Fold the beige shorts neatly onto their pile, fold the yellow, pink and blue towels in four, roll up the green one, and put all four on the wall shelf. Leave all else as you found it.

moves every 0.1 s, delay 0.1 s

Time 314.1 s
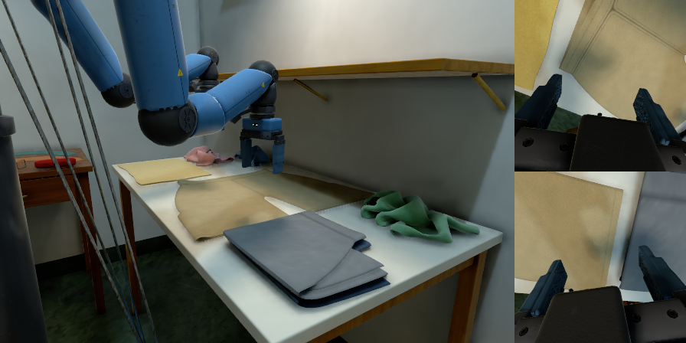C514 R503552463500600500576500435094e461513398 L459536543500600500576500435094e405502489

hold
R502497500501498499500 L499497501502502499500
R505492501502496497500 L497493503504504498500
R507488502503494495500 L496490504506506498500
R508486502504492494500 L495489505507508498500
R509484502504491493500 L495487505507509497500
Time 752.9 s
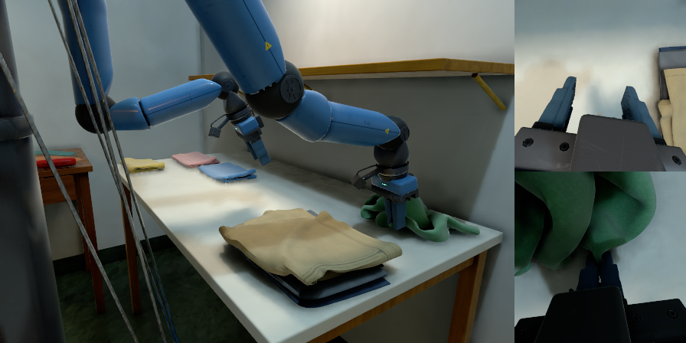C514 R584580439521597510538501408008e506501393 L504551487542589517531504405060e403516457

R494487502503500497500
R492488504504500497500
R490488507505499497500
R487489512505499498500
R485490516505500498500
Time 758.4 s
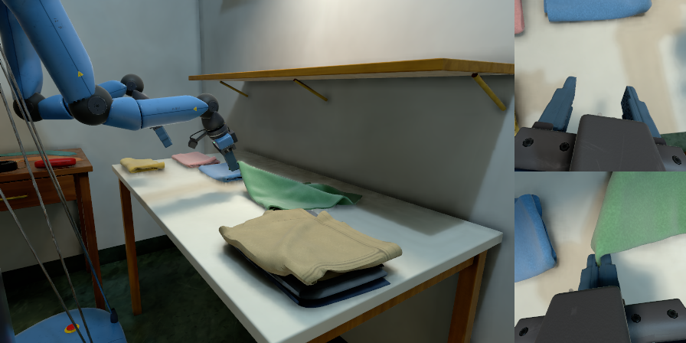C514 R481567524533590529540515410005e401511455 L419551555543589517530504405060e319516526

hold
hold
hold
hold
R499498500 L499498500
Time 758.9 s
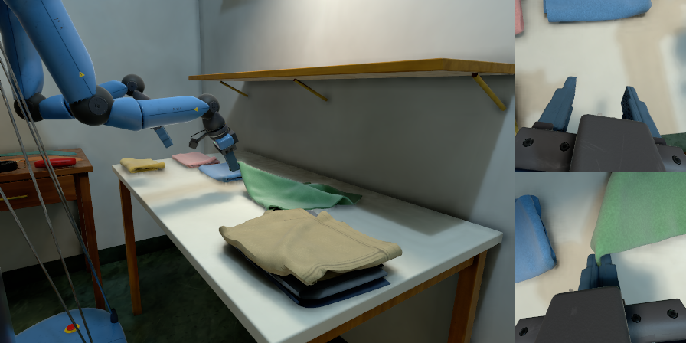C514 R482567524533590529540515410005e401511455 L419551555542589517530504405060e319516526

R500493500e500493500 L500493500e500493500
R500485500e500484500 L500485500e500484500
R501477500e500479500 L500478500e500479500
R500474500e500479500 L500474500e501479500
R499475500e500479500 L500475500e501479500
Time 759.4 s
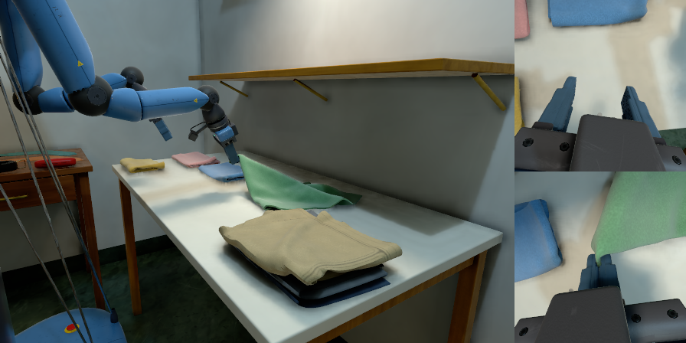C514 R482559524533590529540515410005e401505455 L419544555542589517530504405060e319510526

R499477500e500479500 L500478500e500479500
R500481500e500479500 L500481500e499479500
R500487500e500481500 L500487500e498481500
hold
hold
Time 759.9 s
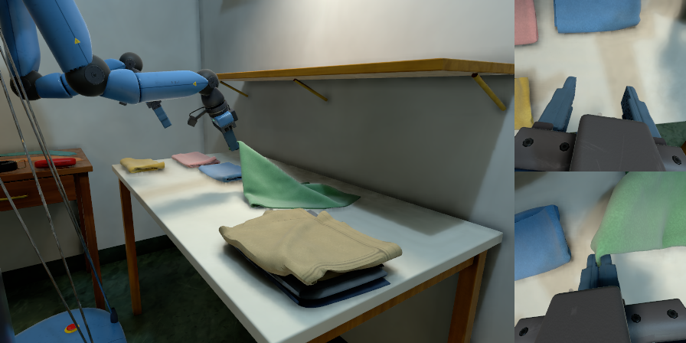C514 R482549524533590529540515410005e401494455 L419534555542589517530504405060e319499526

hold
hold
hold
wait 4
R498492500500499499500
R496485499499498497500
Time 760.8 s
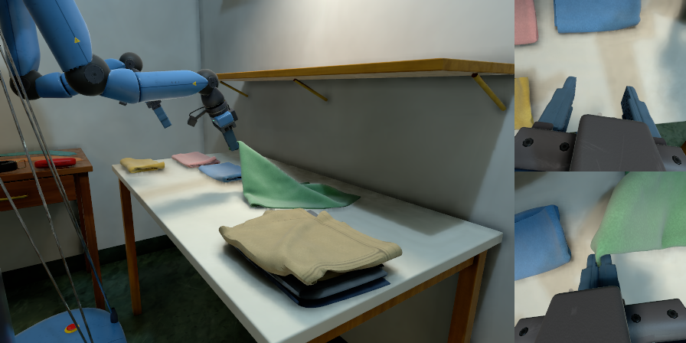C514 R482549524533590529540515410005e401493455 L419534555542589517530504405060e319498526

R495482499499497496500
R494481499499496496500
R494478499499496496500
R494476499499496495500
R493476499499496495500
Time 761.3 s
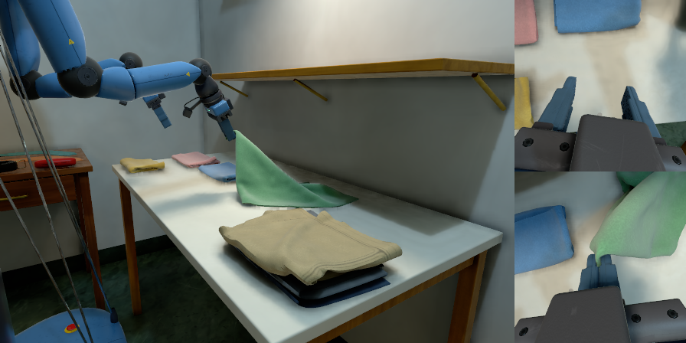C514 R479540524537588529546510412005e398495453 L419534555542589517530504405060e319498526

R493475499499495495500
R493472499498495495500
R493471499498495494500
R493470499498494494500
R493470499498494494500
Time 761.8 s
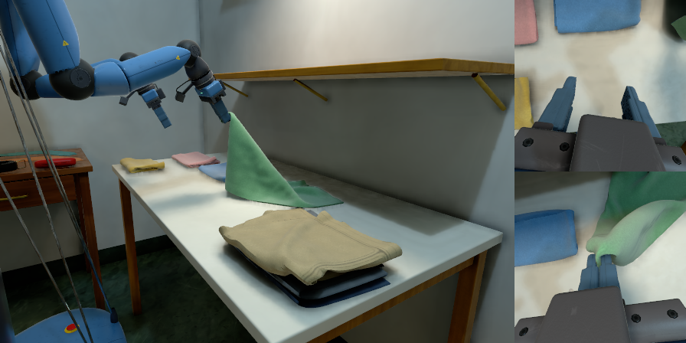C514 R475525523544585530554503416005e394496451 L419534555542589517530504405060e319498526

R493468500498495493500
R493468500498495493500
R494468500498494494500
R494467500498494493500
R494466500499495492500
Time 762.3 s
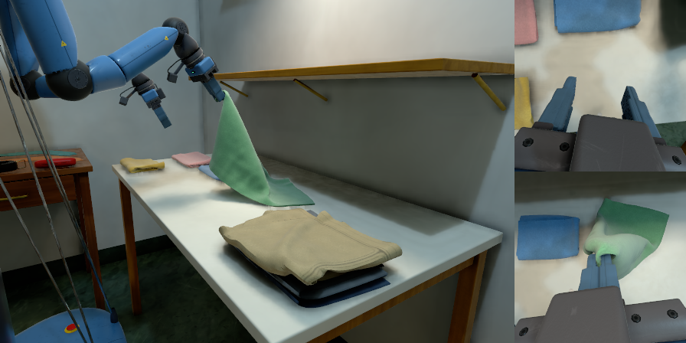C514 R471508523550580532562493422004e393496451 L419534555542589517530504405060e319498526

R494466501500496492500
R495466501500496492500
R495467501500496492500
R495468501500496493500
R495469501500497493500
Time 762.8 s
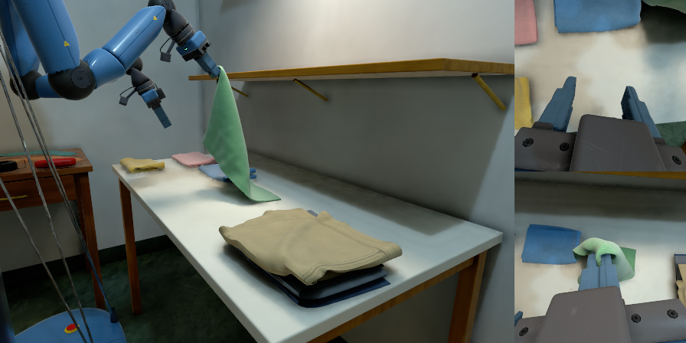C514 R468489523559572536566483427004e393495453 L419534555542589517530504405060e319498526

R496469501500497493500
R496470501500497493500
R496471501500497493500
R497473501500497493500
R497474501500497494500
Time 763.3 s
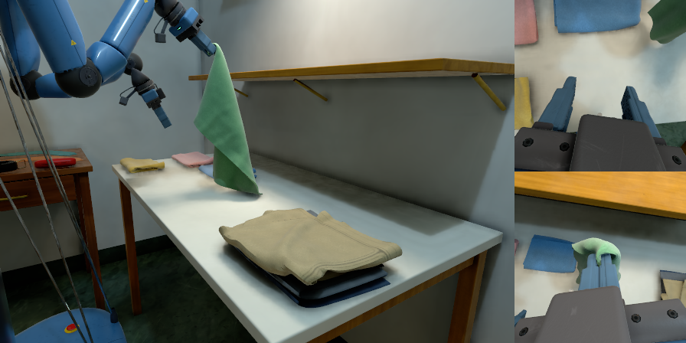C514 R466475524564565540568475431004e395494457 L419534555542589517530504405060e319498526

R497476501500497494500
R497478502500497494500
R497479501501498495500
R498481501500498495500
R499483501500498496500
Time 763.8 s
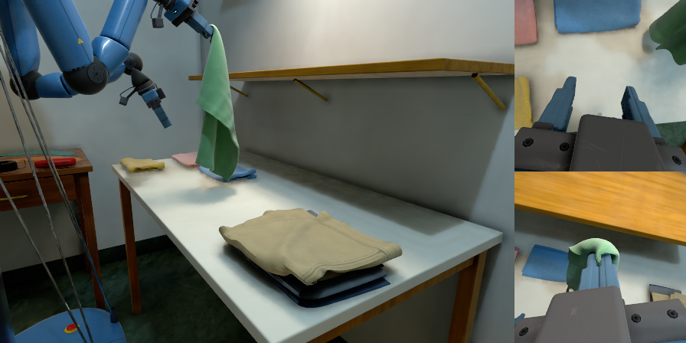C514 R464461525569558544568468434004e397492462 L419534555542589517530504405060e319498526

R499489501500499497500
hold
hold
hold
hold
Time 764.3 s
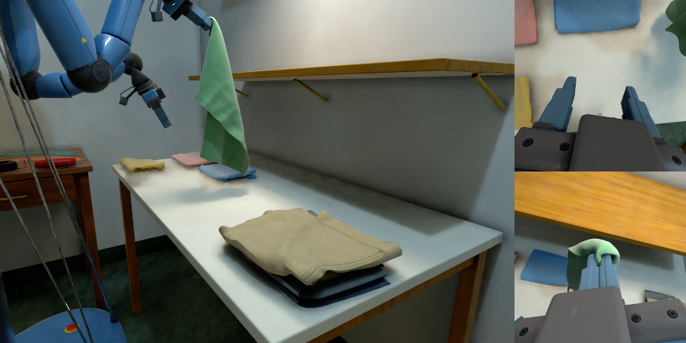C514 R464456525571554545568465436004e398492464 L419534555542589517530504405060e319498526

hold
hold
hold
hold
hold
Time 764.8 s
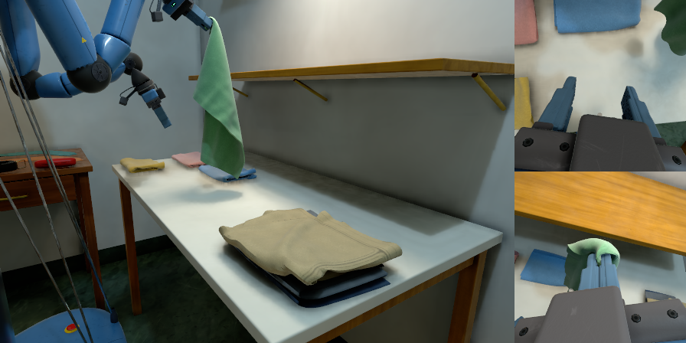C514 R464456525571554545568465436004e398492464 L419534555542589517530504405060e319498526

hold
hold
hold
hold
hold
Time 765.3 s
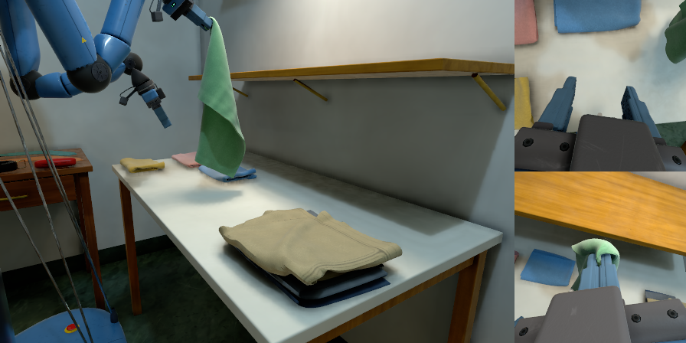C514 R464456525571554545568465436004e398492464 L419534555542589517530504405060e319498526

hold
hold
hold
hold
hold
